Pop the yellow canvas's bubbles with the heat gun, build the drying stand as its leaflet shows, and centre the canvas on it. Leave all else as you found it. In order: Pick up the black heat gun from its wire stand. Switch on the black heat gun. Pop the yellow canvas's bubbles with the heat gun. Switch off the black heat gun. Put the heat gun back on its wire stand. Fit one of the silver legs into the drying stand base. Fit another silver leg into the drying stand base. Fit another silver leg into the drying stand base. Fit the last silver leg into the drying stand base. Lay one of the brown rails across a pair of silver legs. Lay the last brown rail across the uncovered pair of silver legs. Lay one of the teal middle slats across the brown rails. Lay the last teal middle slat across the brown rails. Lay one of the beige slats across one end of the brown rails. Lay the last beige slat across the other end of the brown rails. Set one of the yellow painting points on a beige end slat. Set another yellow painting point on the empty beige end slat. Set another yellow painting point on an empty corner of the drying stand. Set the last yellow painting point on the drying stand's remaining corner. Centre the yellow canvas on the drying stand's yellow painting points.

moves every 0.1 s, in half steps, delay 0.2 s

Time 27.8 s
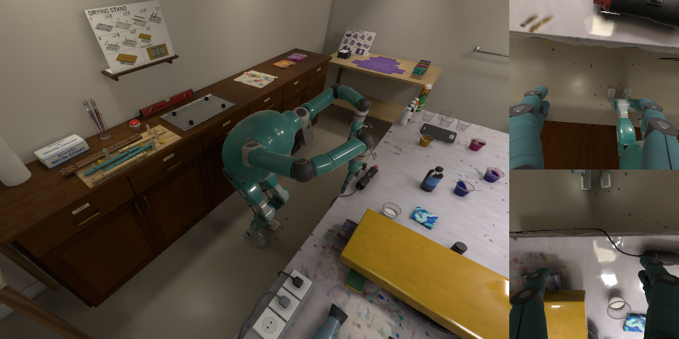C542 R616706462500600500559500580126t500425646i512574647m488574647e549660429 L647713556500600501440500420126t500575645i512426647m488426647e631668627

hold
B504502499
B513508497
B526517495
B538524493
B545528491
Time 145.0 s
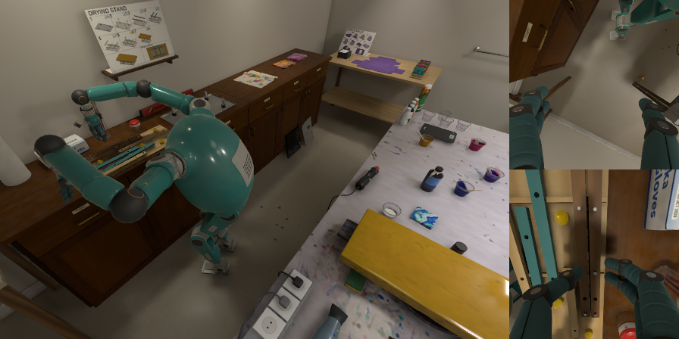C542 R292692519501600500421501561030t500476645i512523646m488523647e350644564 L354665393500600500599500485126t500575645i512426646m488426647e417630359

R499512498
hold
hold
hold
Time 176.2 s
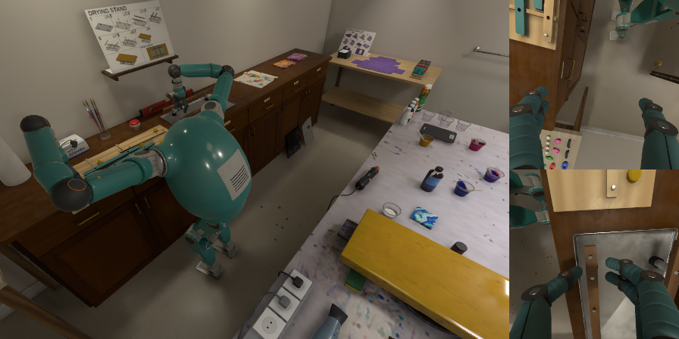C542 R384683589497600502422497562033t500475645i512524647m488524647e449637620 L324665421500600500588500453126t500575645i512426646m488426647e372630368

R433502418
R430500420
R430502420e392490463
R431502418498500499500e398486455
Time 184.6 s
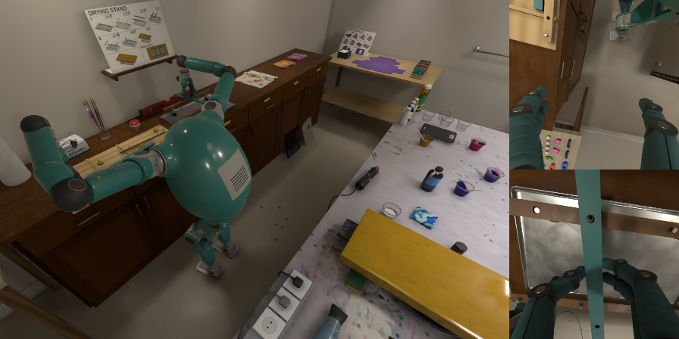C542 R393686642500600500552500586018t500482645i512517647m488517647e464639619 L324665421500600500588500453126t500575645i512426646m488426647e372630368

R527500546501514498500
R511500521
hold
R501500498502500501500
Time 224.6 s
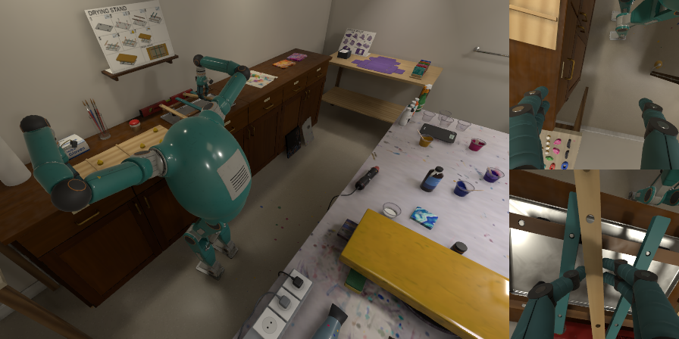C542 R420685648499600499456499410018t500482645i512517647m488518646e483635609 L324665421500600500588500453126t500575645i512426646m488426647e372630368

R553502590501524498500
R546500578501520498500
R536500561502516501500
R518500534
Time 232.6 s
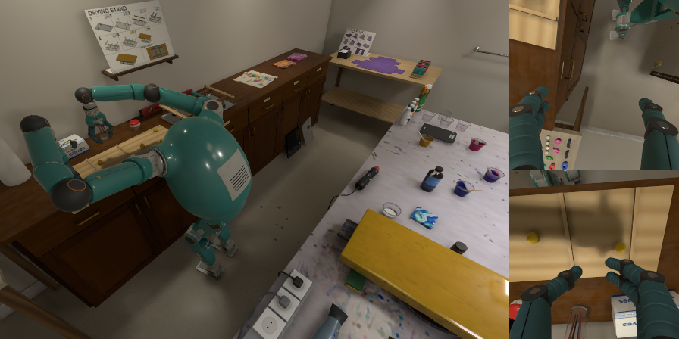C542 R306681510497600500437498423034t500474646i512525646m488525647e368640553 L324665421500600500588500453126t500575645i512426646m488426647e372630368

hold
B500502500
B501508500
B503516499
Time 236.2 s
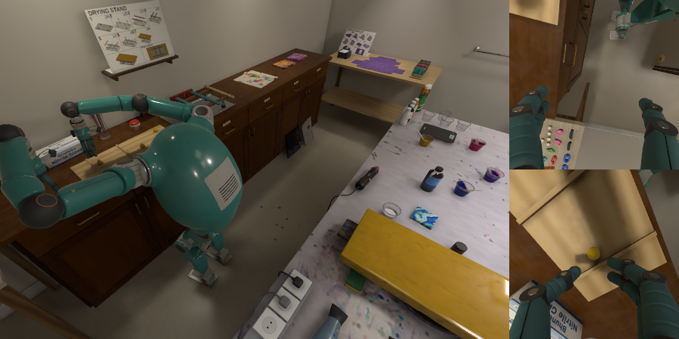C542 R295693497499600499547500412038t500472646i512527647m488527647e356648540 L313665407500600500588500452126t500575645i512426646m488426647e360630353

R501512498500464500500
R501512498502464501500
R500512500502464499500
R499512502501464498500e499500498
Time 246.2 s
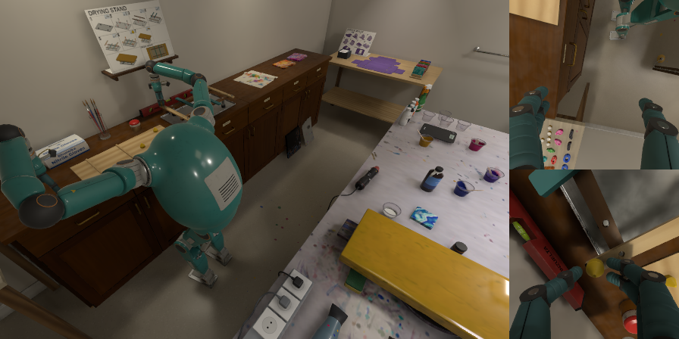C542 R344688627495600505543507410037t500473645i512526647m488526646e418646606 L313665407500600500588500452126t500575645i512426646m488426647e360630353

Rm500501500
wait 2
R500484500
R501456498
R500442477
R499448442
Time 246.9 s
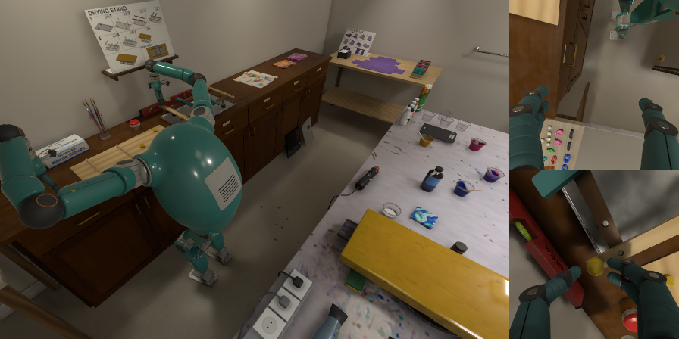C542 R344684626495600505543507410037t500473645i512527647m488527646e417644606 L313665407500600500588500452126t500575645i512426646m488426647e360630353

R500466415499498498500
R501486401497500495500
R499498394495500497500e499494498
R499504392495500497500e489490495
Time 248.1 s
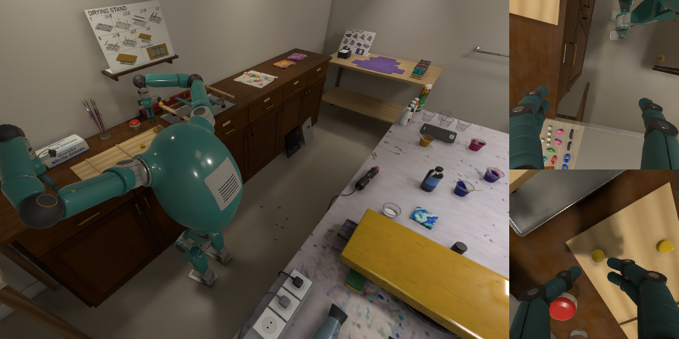C542 R344696578500600500543500410037t500473645i512527647m488527646e413647605 L313665407500600500588500452126t500575645i512426646m488426647e360630353

hold
hold
hold
hold
R502524501
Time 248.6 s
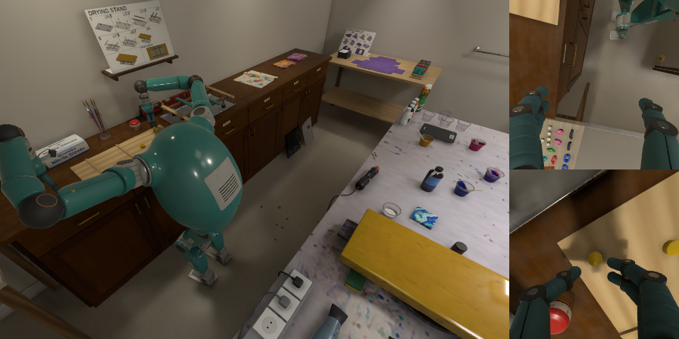C542 R344699577500600500543500410037t500473645i512527647m488527646e413648605 L313665407500600500588500452126t500575645i512426646m488426647e360630353

R501546502
R499550502
R498540499
R500522500
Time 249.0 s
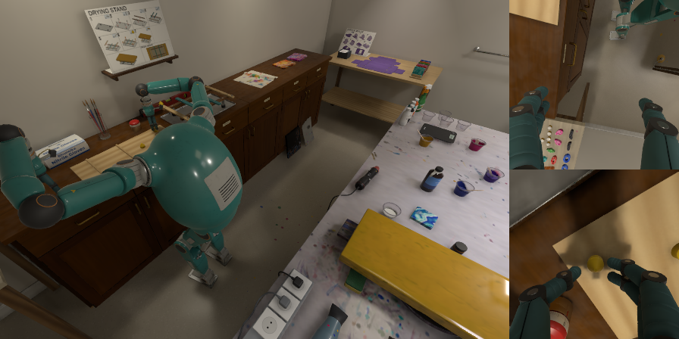C542 R344707577500600500543500410037t500473645i512527647m488527646e413651606 L313665407500600500588500452126t500575645i512426646m488426647e360630353

R500506500
hold
Ri500501500
Rt500503500i500496500m500497500
Rt500511500i500489500m500489500
Rt500509498i500493499m500493499
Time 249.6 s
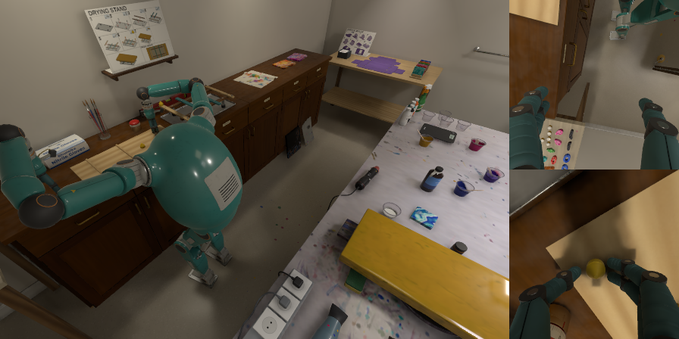C542 R344709577500600500543500410037t500473645i512526646m488527646e413652606 L313665407500600500588500452126t500575645i512426646m488426647e360630353

Rt500519493i500485495m500485495
Rt500526488i500479492m500480492
Rt500523489i500479492
Rt500521490m500483494
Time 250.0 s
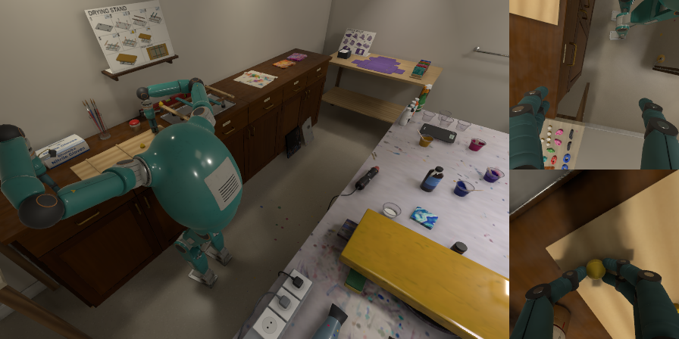C542 R344709577500600500543500410018t500483643i512519645m488517645e413652606 L313665407500600500588500452126t500575645i512426646m488426647e360630353

hold
hold
hold
hold
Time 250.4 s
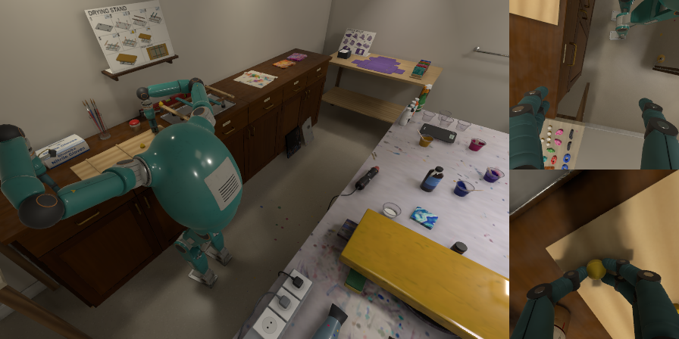C542 R344709577500600500543500410017t500484643i512519645m488517645e413652606 L313665407500600500588500452126t500575645i512426646m488426647e360630353

hold
R500496500
R500470500
R499438502
R499420502
R502414501e500464494
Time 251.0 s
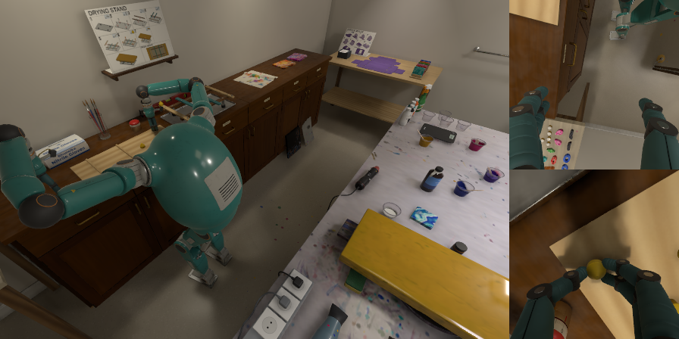C542 R344700577500600500543500410017t500483643i512519645m488517645e413650606 L313665407500600500588500452126t500575645i512426646m488426647e360630353

R509414504500502500500e505462495
R521420516500504500500e519468497
R548444537500510500500e552474506
R574472555500518500500
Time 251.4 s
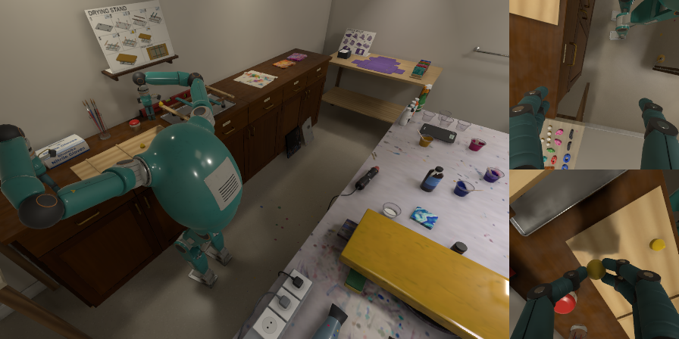C542 R346684579499600500542500409017t500483643i512519645m488517645e415642604 L313665407500600500588500452126t500575645i512426646m488426647e360630353

R586486564500522500500
R588496565501522498500
R588496565501522498500
R589496563501524498500
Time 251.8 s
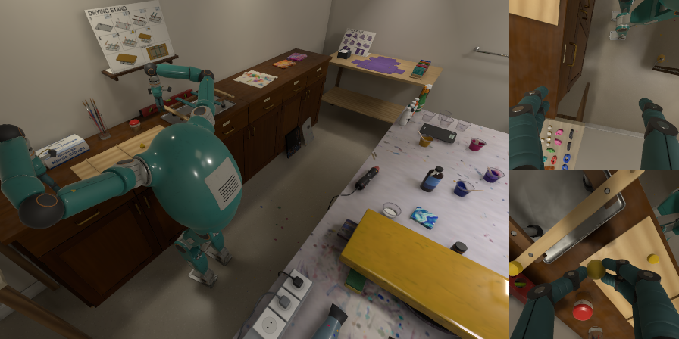C542 R366680594499600500526500403017t500483643i512519645m488517645e436640606 L313665407500600500588500452126t500575645i512426646m488426647e360630353

R588498565500524500500
R586498564500524500500
R586496564501522498500
R586496564501522498500
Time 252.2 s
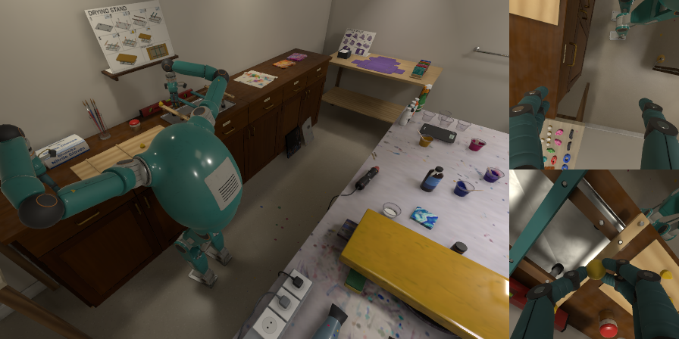C542 R383679606499600500510500400017t500483643i512519645m488517645e457638603 L313665407500600500588500452126t500575645i512426646m488426647e360630353

R588496565500524500500
R588496565500524500500e560500470
R586496564501524498500e548502473
R586498564501524498500
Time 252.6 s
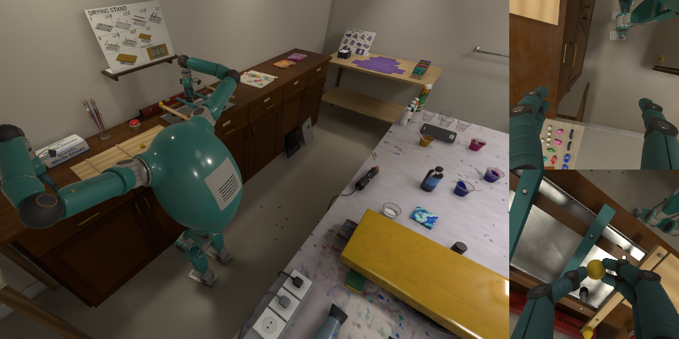C542 R403678621499600500492500400017t500483643i512519645m488517645e472637596 L313665407500600500588500452126t500575645i512426646m488426647e360630353

R588498565501524498500
R586496564502522501500
R586496564502522501500
R586496564501524498500
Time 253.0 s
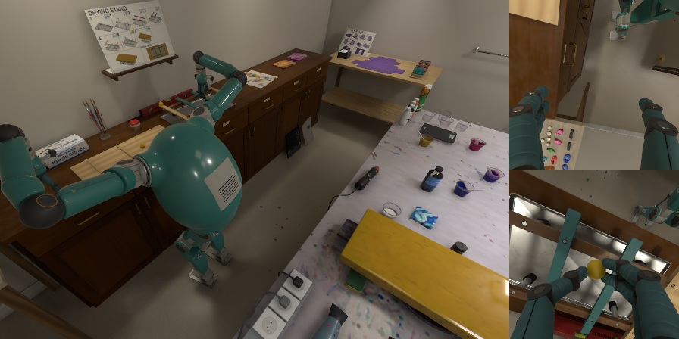C542 R425678637499600500473500404017t500483643i512519645m488517645e480636590 L313665407500600500588500452126t500575645i512426646m488426647e360630353

R586498564501524498500
R586498564502522501500
R588496565502522501500
R585496564501524498500
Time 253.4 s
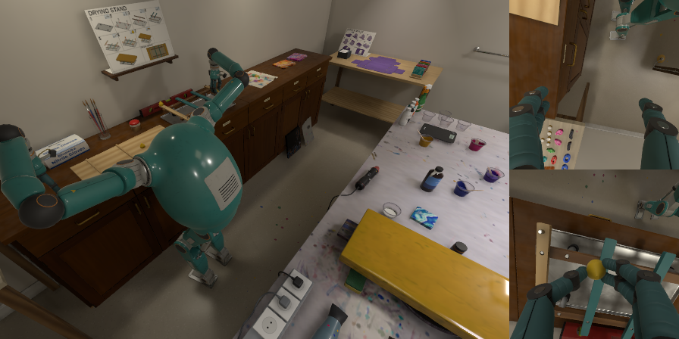C542 R444677651499600500456499410017t500483643i512519645m488517645e482635588 L313665407500600500588500452126t500575645i512426646m488426647e360630353

R573498554501520498500
R555498543501514498500t500520491i500479492m500483493
R531498523502508499500
R509500506
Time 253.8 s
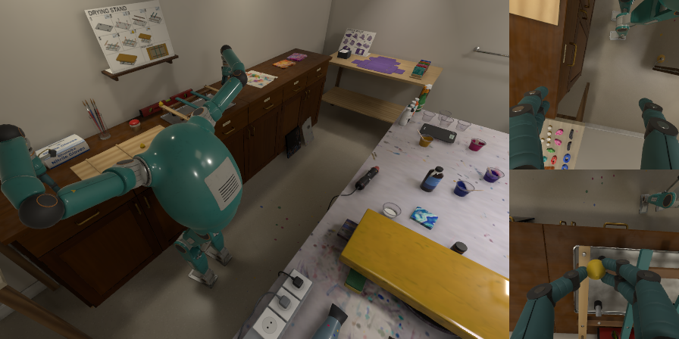C542 R458677662499600499445499417017t500483643i512519645m488517645e478635591 L313665407500600500588500452126t500575645i512426646m488426647e360630353

hold
hold
hold
hold
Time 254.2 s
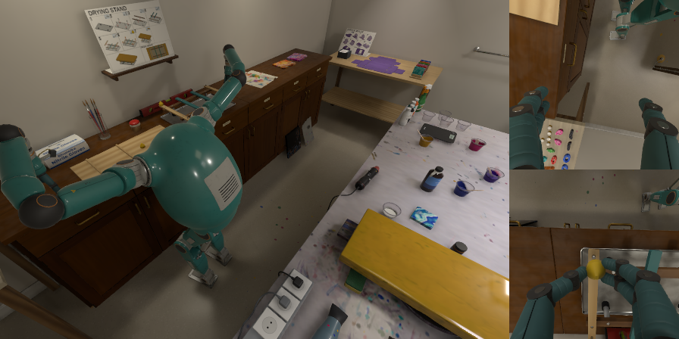C542 R459677662500600501444500417017t500483644i512518645m488516645e478635591 L313665407500600500588500452126t500575645i512426646m488426647e360630353

hold
R499518504494500498500
R500538506490500497500
R500542506492500498500
R501534504494502498500
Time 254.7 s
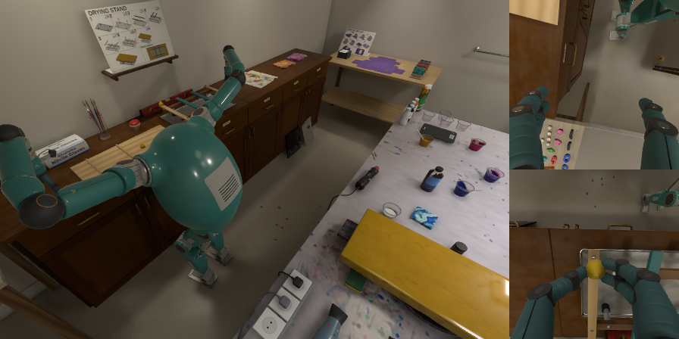C542 R459681663501600497444498417017t500483644i512518645m488516645e476636593 L313665407500600500588500452126t500575645i512426646m488426647e360630353

R499526502
R498520501
R500512500
hold
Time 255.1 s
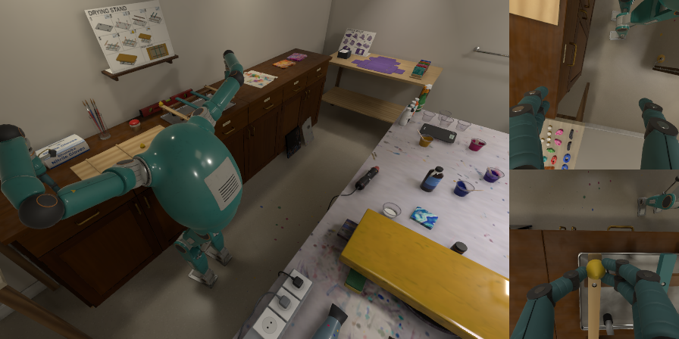C542 R459687664502600494443496418017t500483644i512518645m488516645e474637594 L313665407500600500588500452126t500575645i512426646m488426647e360630353

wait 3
R500500500
R502502501
R502506501
R500508500
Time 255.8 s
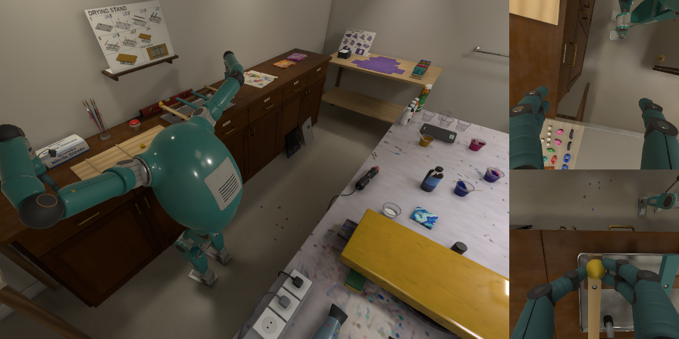C542 R459688664502600494443496418017t500483644i512518645m488516645e475637594 L313665407500600500588500452126t500575645i512426646m488426647e360630353

hold
R501502498
hold
hold
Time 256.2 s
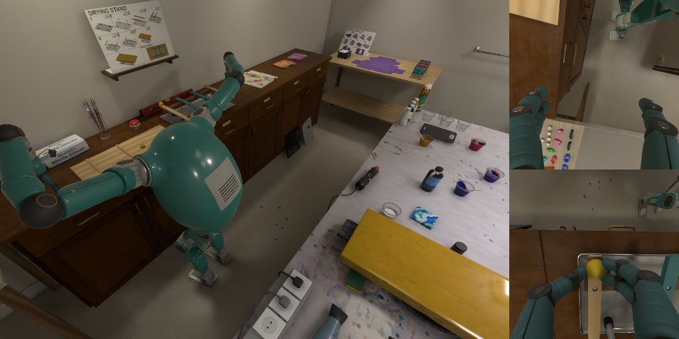C542 R459689663501600494443496418017t500483644i512518645m488516645e475637594 L313665407500600500588500452126t500575645i512426646m488426647e360630353

hold
Rt500511496i500489496m500491497
Rt500501500i500499500m500499500
Rt500499500i500501500m500501500
Rt500498500i500503500m500503500
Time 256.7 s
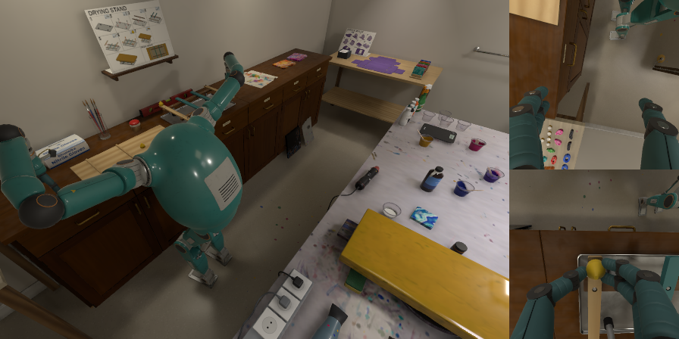C542 R459689663502600494443496418020t500481644i512519646m488517645e475637594 L313665407500600500588500452126t500575645i512426646m488426647e360630353

Rt500497500i500504500m500504500
Rt500494500i500506500m500506500
Rt500494500m500506501
Rt500495500m500505501
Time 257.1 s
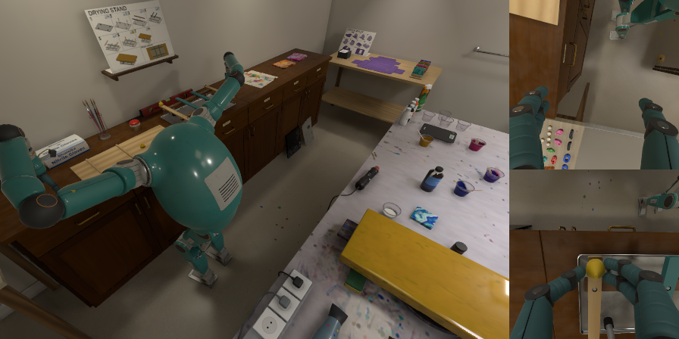C542 R459689663502600494443496418030t500477645i512524646m488522645e475637594 L313665407500600500588500452126t500575645i512426646m488426647e360630353

Rt500497501
Rt500498501i500501501m500502501
hold
hold
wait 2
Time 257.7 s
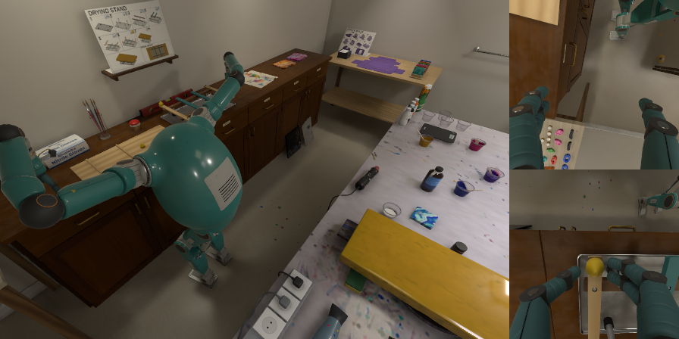C542 R459689663502600494443496418038t500472645i512527647m488527647e475637594 L313665407500600500588500452126t500575645i512426646m488426647e360630353

R500484500
R500456500
R485442486
R462446463e518498488
R445462442
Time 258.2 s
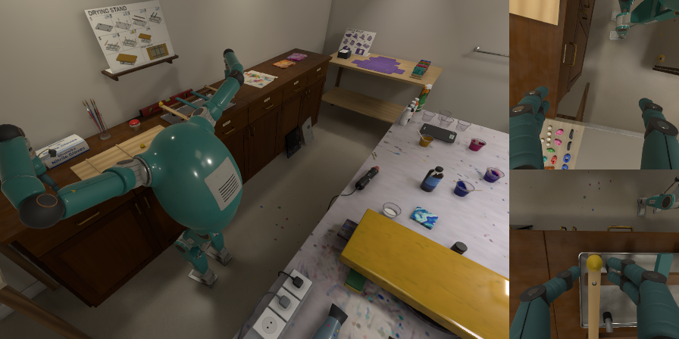C542 R457680661502600494443496418038t500472645i512527647m488527647e475636594 L313665407500600500588500452126t500575645i512426646m488426647e360630353

R436482429
R431496424500500500500
R427500423
R425502422499500502500
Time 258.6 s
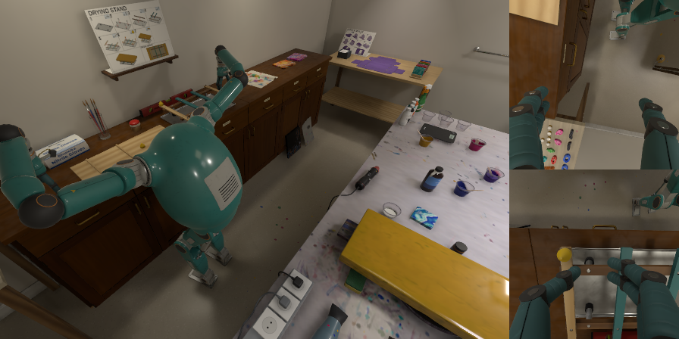C542 R445676648502600495443497418038t500472645i512527647m488527647e482635589 L313665407500600500588500452126t500575645i512426646m488426647e360630353

R425502422
R427502423499500502500
R427502423e497506505
R427504423499500502500
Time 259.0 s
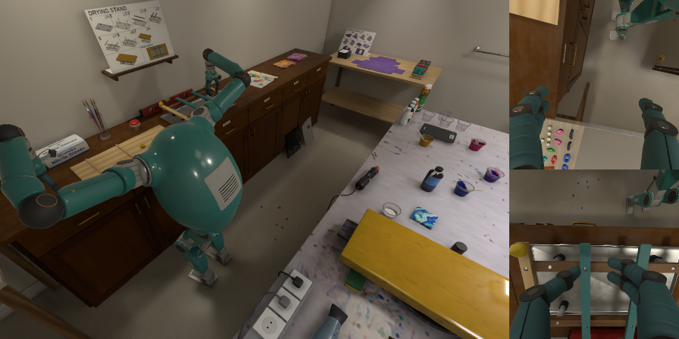C542 R429676631502600496443498418038t500472645i512527647m488527647e484634586 L313665407500600500588500452126t500575645i512426646m488426647e360630353

R427504423
R427502423
R427502423499500502500
R427502425
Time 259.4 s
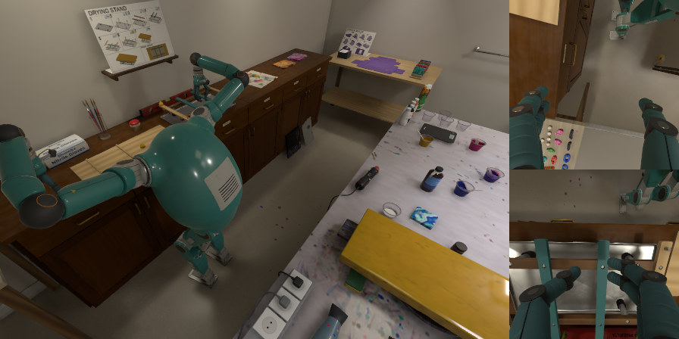C542 R413676614501600497443498418038t500472645i512527647m488527647e480635590 L313665407500600500588500452126t500575645i512426646m488426647e360630354

R427500425
R427500423500500500500
R429502423
R429502425499500502500
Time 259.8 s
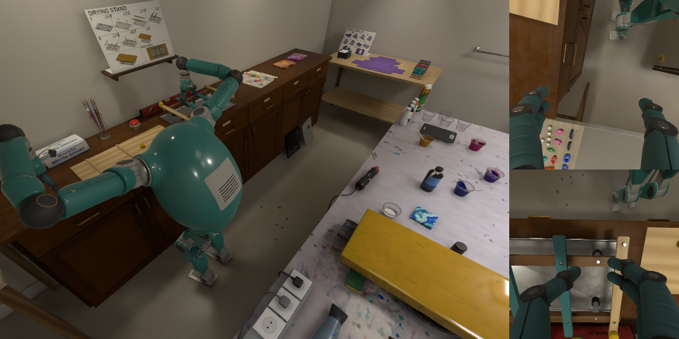C542 R396676597501600498443499418038t500472645i512527647m488527647e469636597 L313665407500600500588500452126t500575645i512426646m488426647e360630354

R427502425499500502500
R427502423e400506527
R427502423500500500500
R427500425501500502500
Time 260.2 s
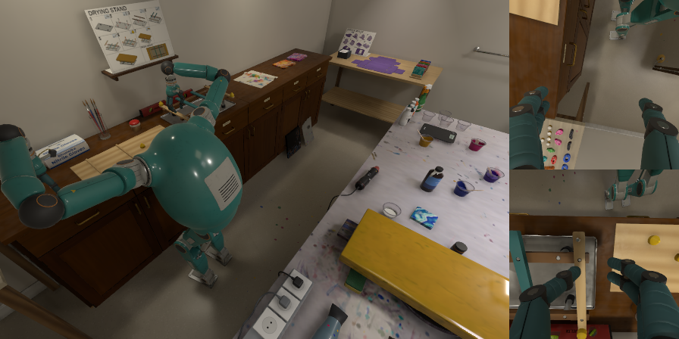C542 R379677577501600498444499417038t500472645i512527647m488527647e448638605 L313665407500600500588500452126t500575645i512426646m488426647e360630353

R427502425
R427500425
R429502423500500500500e389496481
R429502423e396492472
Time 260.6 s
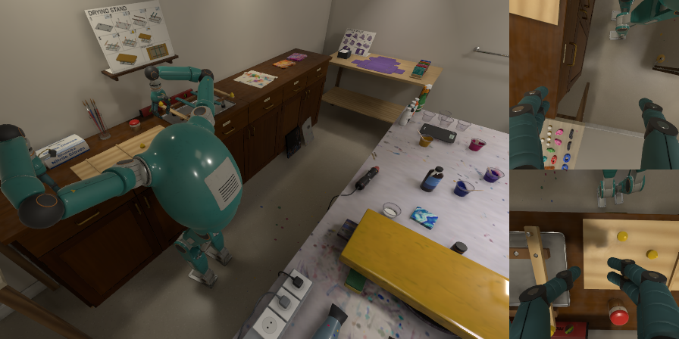C542 R364677563501600499444499417038t500472645i512527647m488527647e423639605 L313665407500600500588500452126t500575645i512426646m488426647e360630353

R427500423501500502500e398494465
R429508425e402498457
R433522431e414502457
R447548443
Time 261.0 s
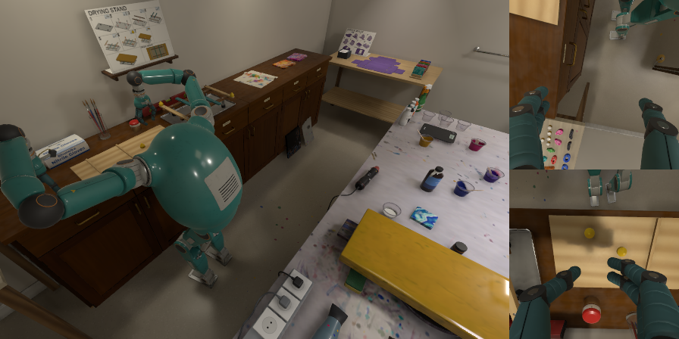C542 R349678546501600500443500418038t500472645i512527647m488527647e399638597 L313665407500600500588500452126t500575645i512426646m488426647e360630353

R465576462
R479586478
R487576486
R492550492
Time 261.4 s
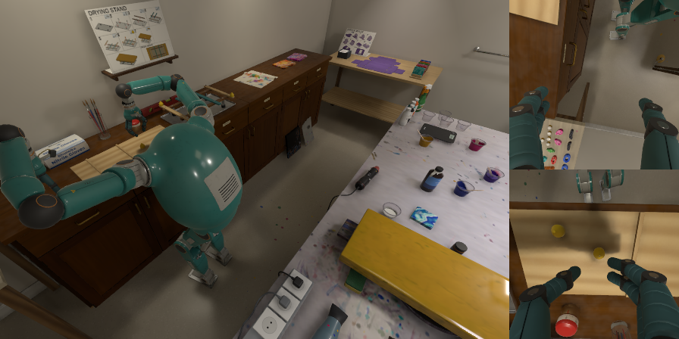C542 R339694536500600500443500418038t500472645i512527647m488527647e388644592 L313665407500600500588500452126t500575645i512426646m488426647e360630353

R497522495
hold
hold
hold
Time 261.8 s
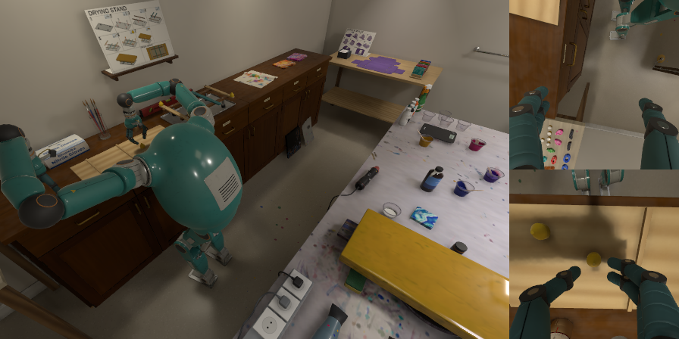C542 R339699535500600500443500418038t500472645i512527647m488527647e387648592 L313665407500600500588500452126t500575645i512426646m488426647e360630353

hold
R501524504
R503548505
R501550502
R500540500
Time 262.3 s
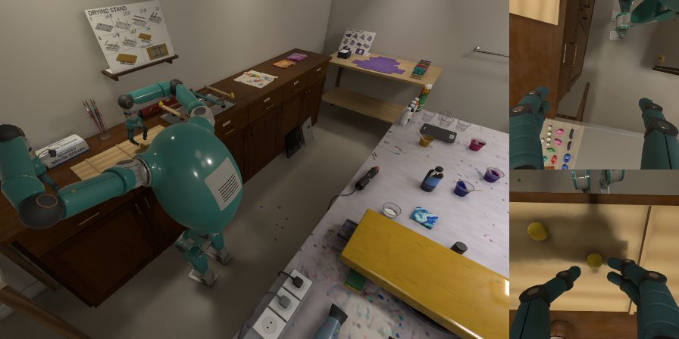C542 R339704536500600500443500418038t500472645i512527647m488527647e387651593 L313665407500600500588500452126t500575645i512426646m488426647e360630353

R500522500
R500508500
Rm500501500
hold
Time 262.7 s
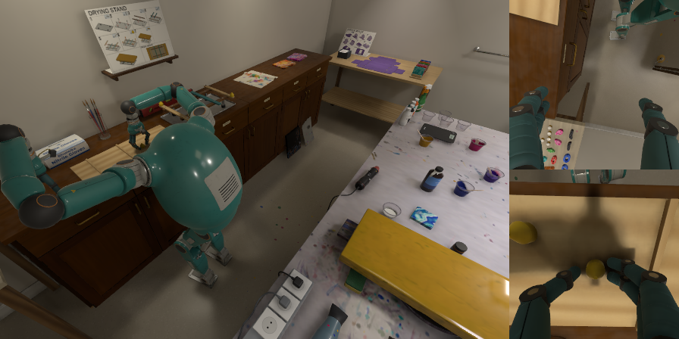C542 R339709535500600500443499417037t500472645i512527647m488526646e387654593 L313665407500600500588500452126t500575645i512426646m488426647e360630353

Rt500504500i500496500m500496500
Rt500511500i500489500m500489500
Rt500510497i500492498m500493498
Rt500520492i500484495m500485495
Rt500527487i500478492m500479492
Rt500523490i500480493
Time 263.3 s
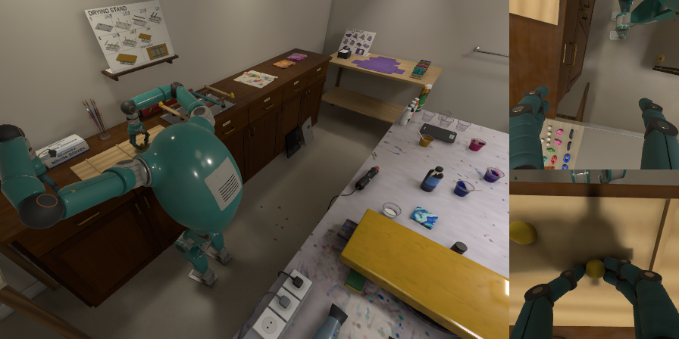C542 R339709536500600500443500418020t500482644i512519645m488518645e387654593 L313665407500600500588500452126t500575645i512426646m488426647e360630353

Ri500480493m500481493
hold
hold
hold
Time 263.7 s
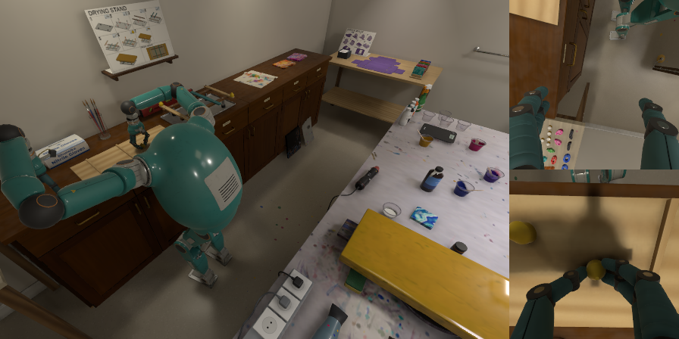C542 R339709535500600500443500418018t500483643i512518645m488517645e387654593 L313665407500600500588500452126t500575645i512426646m488426647e360630353

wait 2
R501496502
R501472502e502478499
R500442500e502462494
R498424499
R498418499
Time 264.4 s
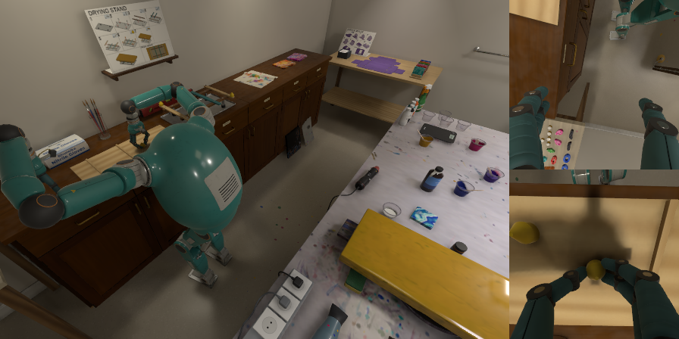C542 R339705536500600500443500418018t500483644i512518646m488517645e387650593 L313665407500600500588500452126t500575645i512426646m488426647e360630353

R500416500
R501416504
R505426526
R511440553
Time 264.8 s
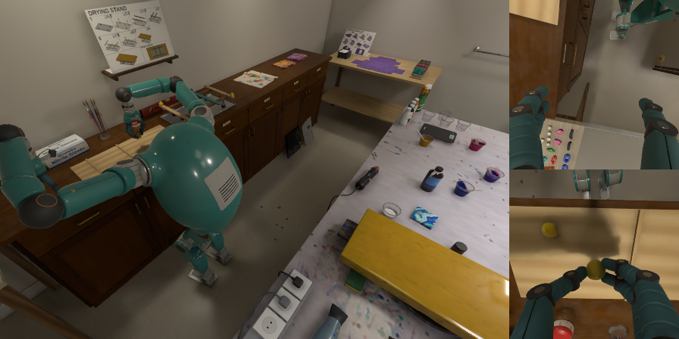C542 R339685536500600500443500418018t500483644i512518646m488517645e388641591 L313665407500600500588500452126t500575645i512426646m488426647e360630353

R518464579e554488531
R523486595e567496536
R523496601
R524500604
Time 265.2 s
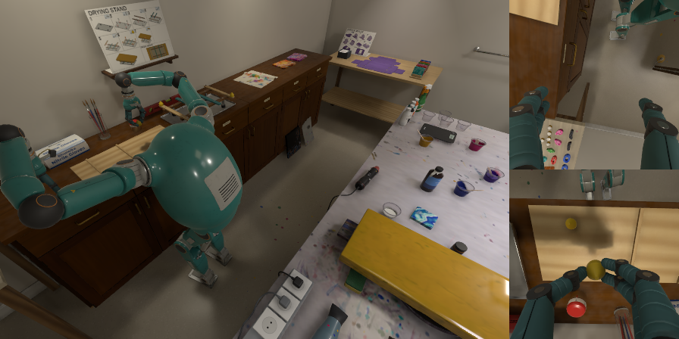C542 R343676552500600499444499417018t500483644i512518646m488517645e399638597 L313665407500600500588500452126t500575645i512426646m488426647e360630353

R523500601
R523502601502500499500
R523502601
R523502601e550504513
